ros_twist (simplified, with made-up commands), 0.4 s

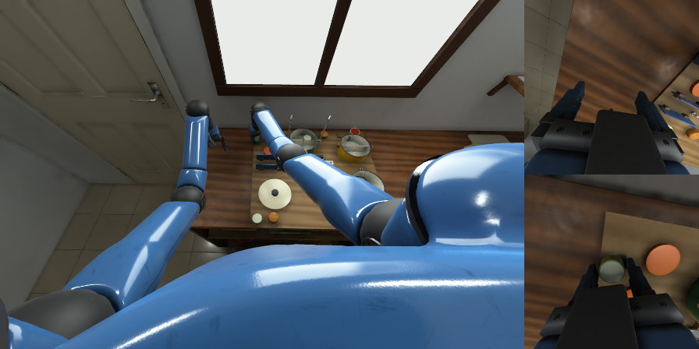R 718 -160 32, 14 1 -99, 8 -100 0, 53. L 634 74 126, 0 0 -100, 0 -100 0, 94. Base. Camera 94 -17 774, 48 -13 -87, -25 -97 0

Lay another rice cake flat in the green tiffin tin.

right_twist: {linear: {x: 0.001, y: -0.001, z: -0.001}, angular: {x: 0.00, y: 0.00, z: 0.00}}
right_gripper: {position: 0.038}
left_twist: {linear: {x: 0.000, y: 0.000, z: 0.000}, angular: {x: 0.00, y: 0.00, z: 0.00}}
left_gripper: {position: 0.094}
cmd_vel: {linear: {x: 0.000, y: 0.000}, angular: {z: 0.000}}
